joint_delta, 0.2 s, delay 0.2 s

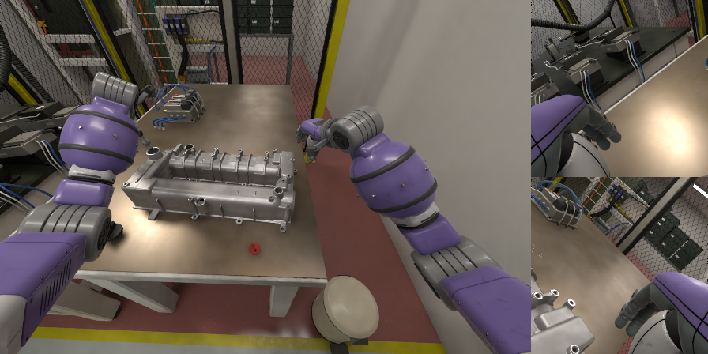R joints 58 25 -32 106 24 -74 17, 591 -97 1064, 32 2 -95, 88 35 31, 60, tips 15 10 124, 21 85 126, 4 85 126, -13 85 121. L joints 65 29 -10 76 -5 -99 65, 598 446 1063, 19 1 -98, -27 -96 -6, 87, tips 15 4 124, 21 -97 125, 4 -98 125, -13 -99 122. Torso joints 499. Base. Head 3 45. Camera 128 3 1396, 71 4 -70, 5 -100 0

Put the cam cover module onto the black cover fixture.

R501498499501498498501499t500500500i500500500m500500500r500500500 L499501501500501501499499t500500500i500499500r500499500 B507477501
